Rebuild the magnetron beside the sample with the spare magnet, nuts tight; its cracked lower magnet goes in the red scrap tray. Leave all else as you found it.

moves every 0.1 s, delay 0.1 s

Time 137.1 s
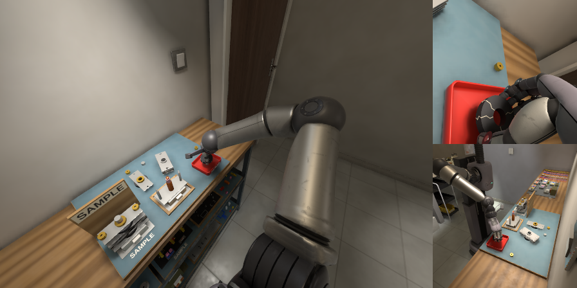C542 R490626371500600500477500597050t513508605i518570605m503571605r490566602e551541318

R500520498t500515498i500492499m501495499
R500518499t500516498i500491499
R500514499t500511499i500493500m501496499
R499508499t500504500i500498500m500499500
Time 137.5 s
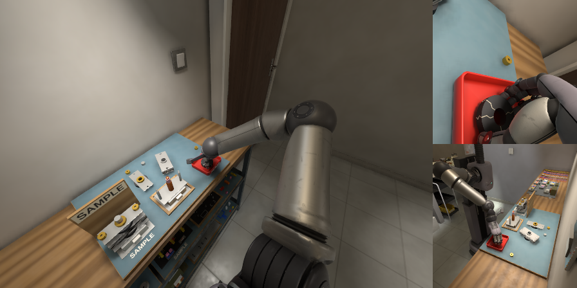C542 R490632371500600500478500597050t513509604i518570605m503571605r490566602e550544320

Rt500499500i500501500m499501500r500501500
Rt500498500i500502500m499502500r500503500
Rt500497500i499504500m500504500r500504500
R500499499t500496500i499505500m500505500r500505500
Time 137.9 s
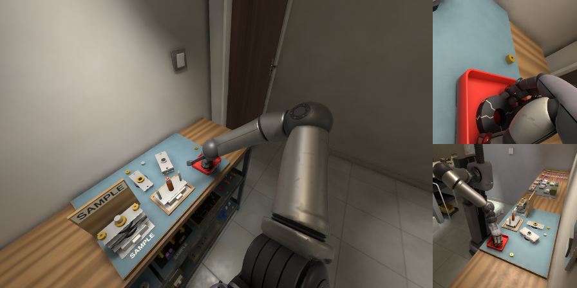C542 R490634371500600500478500597054t513506605i518572605m502573605r490568602e550545321

Rt500496500i500504500m500503500r500508500
Rm500501500
Rm501500500
hold
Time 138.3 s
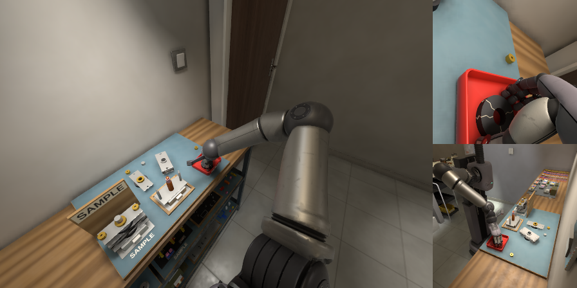C542 R490634371500600500477500597061t513503605i518576605m503576605r489576602e550545321

R500498499
R499491499
R498482499500502499500e502492495
R488472499500509499500
R476467500500517500500t500496500i500503500m500503500r500504500
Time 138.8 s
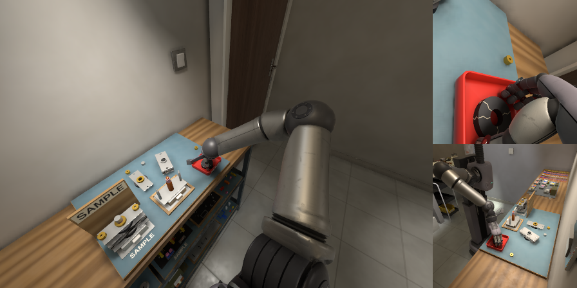C542 R490632371500600500478500598062t513502605i518576605m504576605r489576602e550544320

R462470500500525500500
R452477500500531500500t500497500i500503500
R446484499500535499500
R444489499501536500500
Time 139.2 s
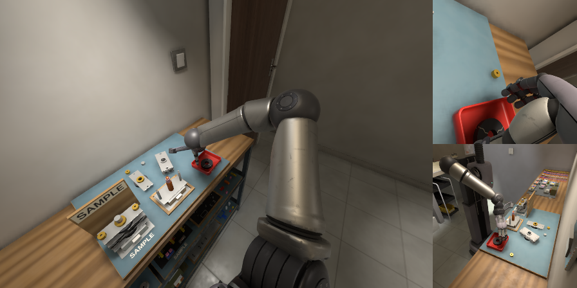C542 R477621371500600500509500600068t513499605i518579605m504579605r489580602e530537321

R444493498501537500500
R445496498501537500500
R445500498500537500500
R447503499500535500500
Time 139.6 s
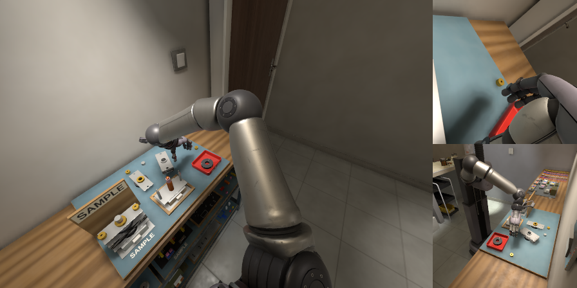C542 R458619371501600500552499585068t513499605i518579605m504579605r489580602e503543320

R455508498500529501500
R467510498501522501500
R481508498
R492503499501506500500
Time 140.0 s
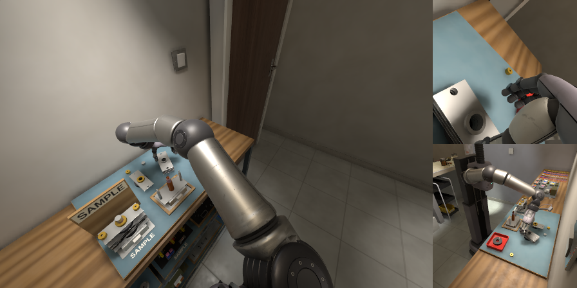C542 R444621371501600499576500565068t513499605i518579605m504579605r489580602e488555316

hold
hold
hold
R500507500501499501500r500498500
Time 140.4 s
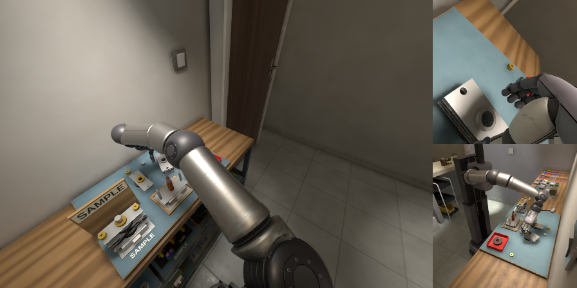C542 R442623371501600499579500561068t513499605i518579605m504579605r489580602e484559315

R500515500501498501500t500505501i500497501m500499500
R501523500t500502500i500498500
R500526500t500505500i500497500
R500524499t500509500i500496500m500497500
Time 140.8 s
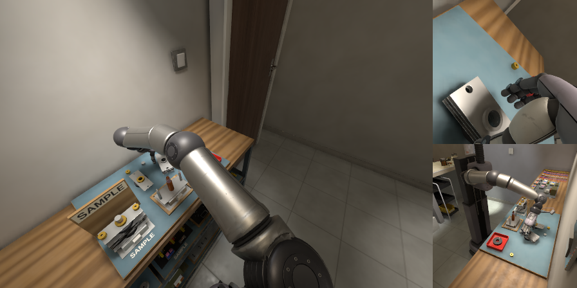C542 R442628371500600500578500562064t513502605i518577606m504579605r489578602e484563316

R500519499t500501500i500499500m500497500r500497500
R500511499t500503500i500496500m500495500r500496500
Rt500502500m500495500r500496500
R500501499t500502500m500495500r500495500
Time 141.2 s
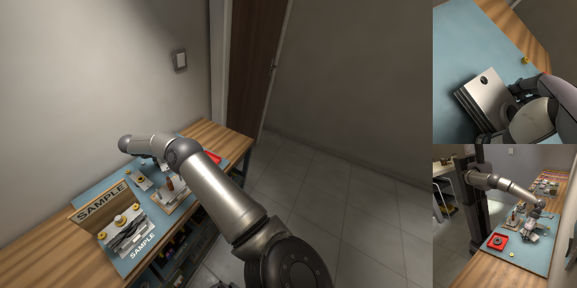C542 R442634371500600500578500562058t513505605i518575606m504576605r490576602e483566316

Rt500499500i500496500m500495500r500495500
Rt500501500i500499500m500499500r500494500
Rt500507500i500497500m500499500
Rt501514499i500495500m500498499
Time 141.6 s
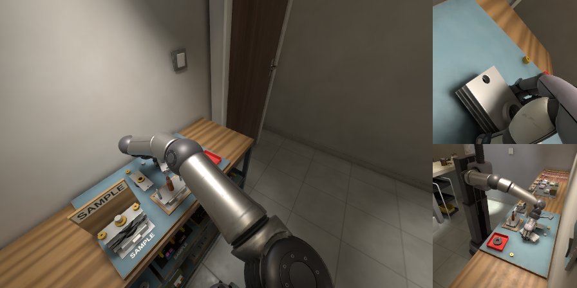C542 R442635371500600500578500562053t513506605i518571606m504571605r490570602e483566316

Ri500494500m500497499
Rt501514498i500492499m500494499r500498500
Rm500493499r500497500
Ri499491499
hold
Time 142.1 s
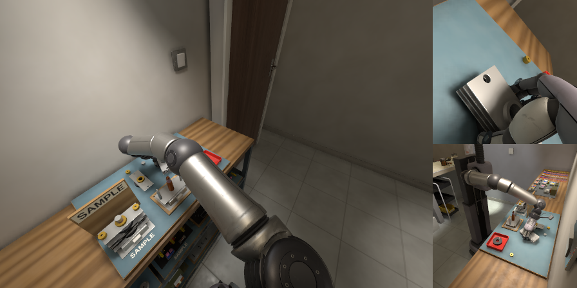C542 R442635371500600500578500562050t513508604i518570605m503571605r490566602e483566316

Rt500514499i499493500
Rt500513499
Rt500512499i500494500m500495500
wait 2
R502493497500497501500
R503486494500493501500
R505477490500487500500t499511499r500498500
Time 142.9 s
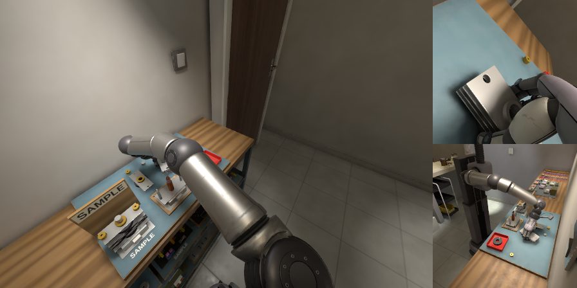C542 R442634371500600500577500564050t513508604i518570606m503571605r489566602e485563316

R506472486500481500500
R508469483500476500500
R508468480500473500500
R509468479500472500500
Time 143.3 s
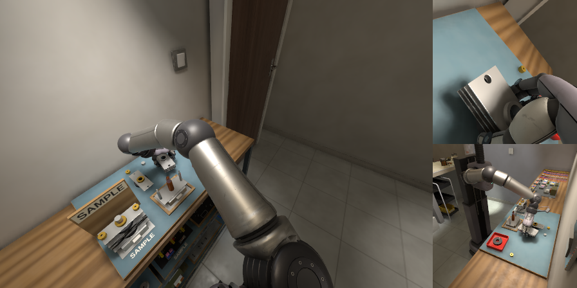C542 R444627368499600500563500577050t513508604i518570606m503571606r489566603e491552318

R509469478500471500500
R509470479500471500500e536466495
R508471479500471500500e536470494
R508471479500471499500
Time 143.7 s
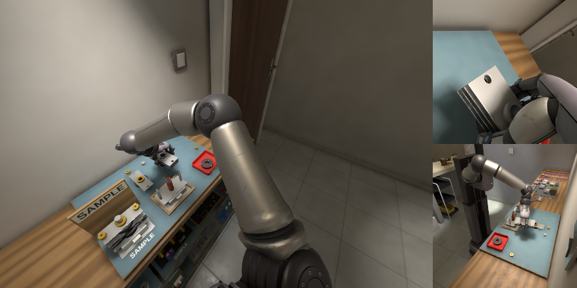C542 R447616361499600500533500594050t513508604i518570606m503571606r489566603e504538317

R509472478500470499500
R509475478500470500500
R509478478500470500500
R509480478500469500500t500510499i500495499
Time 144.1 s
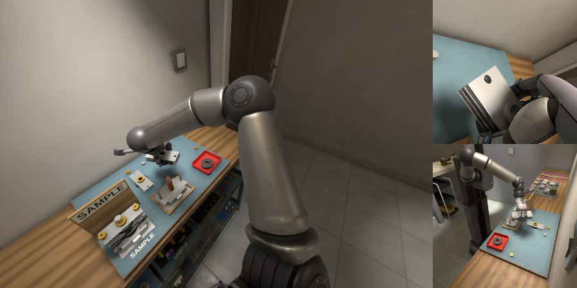C542 R450606353499600500493500600050t512508604i518570606m503571606r489566603e521529315

R509482478500469500500
R509487478500468500500
R509492478500468500500m501496499
R509498477500467500500t500510500i500496500
